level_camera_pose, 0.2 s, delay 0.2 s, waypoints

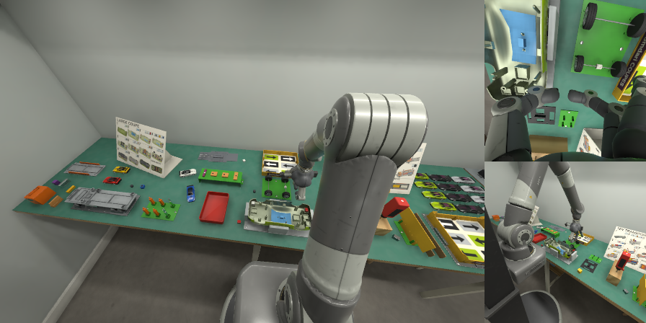R 276 696 475, 4 100 1, 4 -1 100, 13, tips 0 -22 156, 30 120 160, 0 15 156, -30 121 160. Base. Camera 811, 0 71 70, 100 0 0
R569674369504600501504499600013t500500500i500500500m500500500r500500500 B500500500

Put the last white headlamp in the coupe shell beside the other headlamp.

R550674392510599504487497599006t500505499i500500501m500493498r500499501 B500500499
